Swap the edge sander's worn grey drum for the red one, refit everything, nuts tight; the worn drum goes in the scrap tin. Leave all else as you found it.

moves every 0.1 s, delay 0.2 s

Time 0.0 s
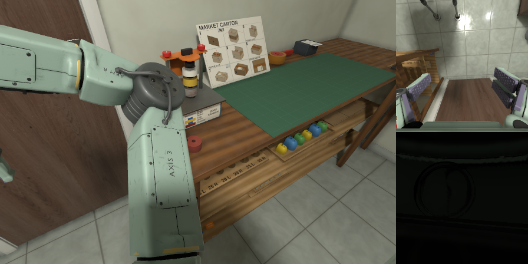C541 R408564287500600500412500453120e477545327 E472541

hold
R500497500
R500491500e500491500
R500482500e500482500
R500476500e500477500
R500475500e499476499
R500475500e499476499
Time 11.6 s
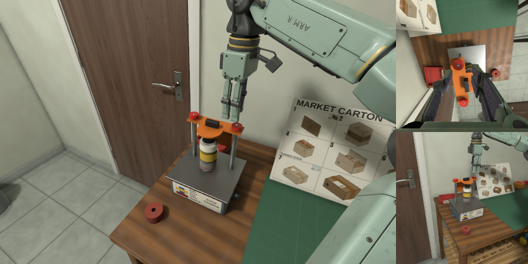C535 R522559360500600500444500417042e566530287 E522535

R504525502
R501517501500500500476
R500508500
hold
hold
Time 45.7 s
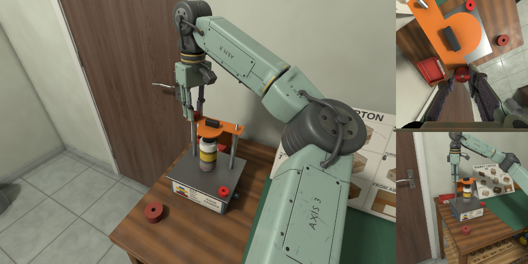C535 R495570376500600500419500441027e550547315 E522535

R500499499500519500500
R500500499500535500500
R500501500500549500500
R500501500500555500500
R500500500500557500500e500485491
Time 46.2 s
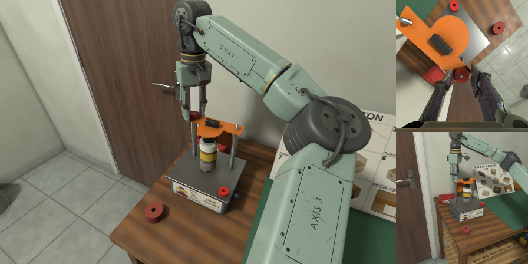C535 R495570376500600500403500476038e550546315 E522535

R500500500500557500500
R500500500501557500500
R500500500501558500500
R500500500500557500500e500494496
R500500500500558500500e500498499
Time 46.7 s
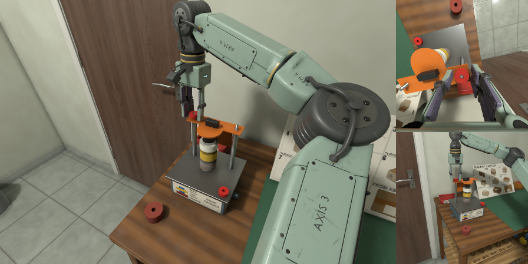C535 R494571376500600500430500572038e550538311 E522535

R500501500500557501500e500499499
R500500500500556501500e501501499
R500499500500556500500e500500500
R499500500500556500500e500501501
R499500500500556500500
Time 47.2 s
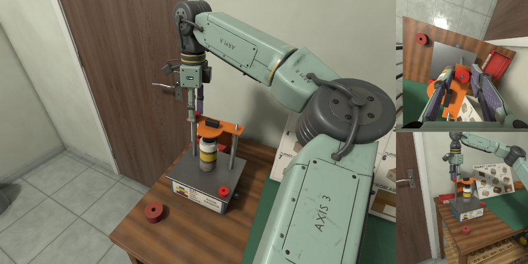C535 R495570376500600500529500596038e549537310 E522535

R500500500500557500500e500501501
R501499500500557500500
R500501500500558500500e501502501
R500500500500558500500e500501500
R500500501500557500500e500503502
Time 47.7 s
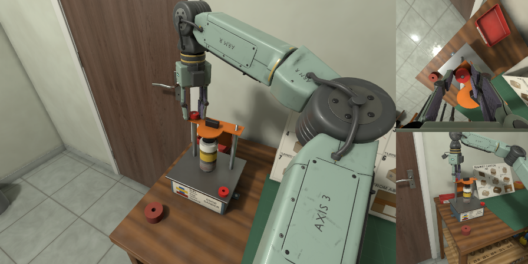C535 R494571376500600500597500523038e549536309 E522535

R500500501500557500500e500500500
R500500500500558500500e500499500
R500500500500553500486e500501500
R500500500500524500500
R500500500500493500500
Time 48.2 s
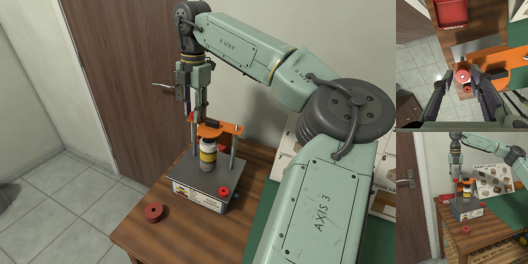C535 R494571376500600500568500426038e549536310 E522535

R500500500500467500500
R500500500500451500500
R500500500500444500500
R500500500500443500500
R500500500500443500500
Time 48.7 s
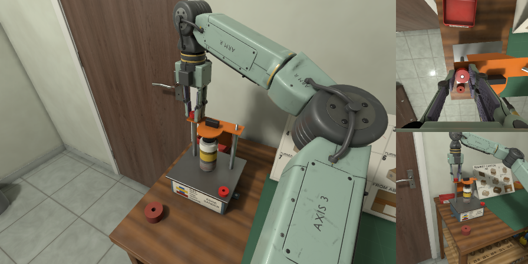C535 R495570376500600500591500458027e550539311 E522535

R500500500500443500500
R500500500500443500500
R500500500500443500500e500502501
R500500500500443500500
R500500500500443500500e501504501
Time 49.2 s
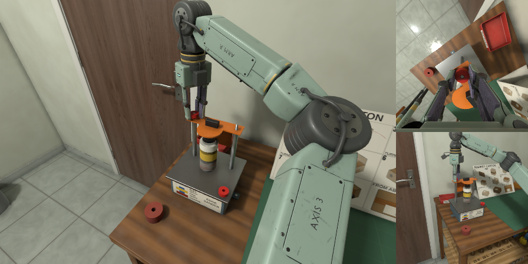C535 R495570376500600500582500557027e550545315 E522535

R500500500500442500500e500498499
R500500500500442500500
R500500500500443500500e500500500
R500500500500444500500e500497499
R500500500500443500500
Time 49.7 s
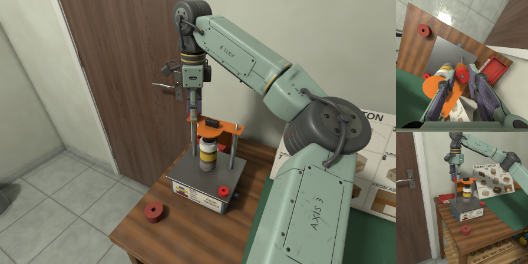C535 R495570376500600500490500600027e550546315 E522535

R500500500500444500500e500498499
R499500500500443500500
R499500500500443500500e499502502
R499499500499444500500e499496499
R500498500500442500500
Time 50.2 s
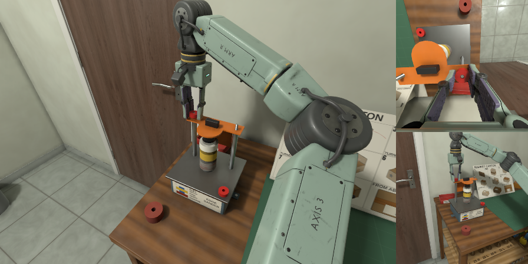C535 R495570376500600500409500542027e550545315 E522535

R500498500500443500500
R499497500500447500500
R499497500500467500500
hold
hold
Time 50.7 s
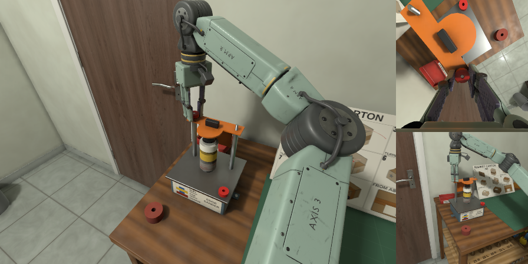C535 R495570376500600500416500446027e550548316 E522535

hold
R500498500500508500511
R500500500500519500500
R500501500500535500500
R500502500500549500500
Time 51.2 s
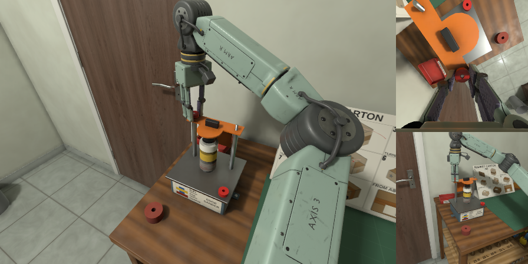C535 R495570376500600500414500449032e550548316 E522535

R500500499500555500500
R500500499500556500500e501486491
R501500500500557500500
R501500500500556500500
R500500500500556500500
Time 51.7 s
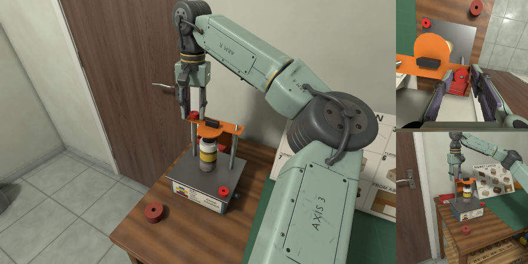C535 R495570376500600500408500539038e550543313 E522535

R499500500500555500500
R500500500501557500500
R500500500501557500500e500496497
R500500500500556501500e501501500
R500500500500557501500e501503502
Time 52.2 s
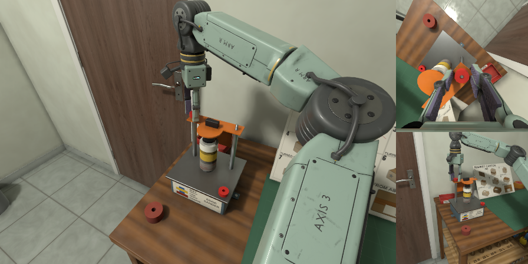C535 R495570376501600500487500599038e549536309 E522535

R500499500500557500500
R499500500500557500500e499501501
R500500500500557500500
R500501501500557500500e501503502
R500499500500557500500
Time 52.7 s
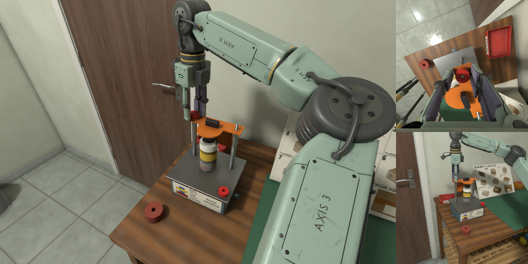C535 R494570376500600500579500561038e549536309 E522535

R500500500500557500500e500501501
R500500500500558500500e500501500
R500500501500556500500e500503502
R500500501500555500500e500501501
R500500500500552500486
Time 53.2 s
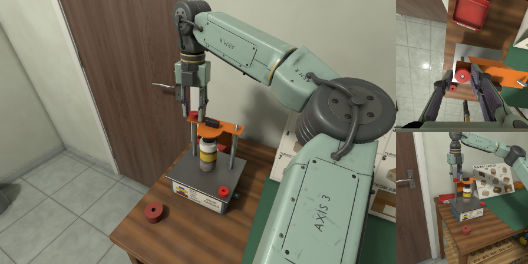C535 R494570376500600500592500461038e549536309 E522535

R500500500500526500500
R500500500500495500500
R500500500500467500500
R500500500500450500500
R500500500500443500500
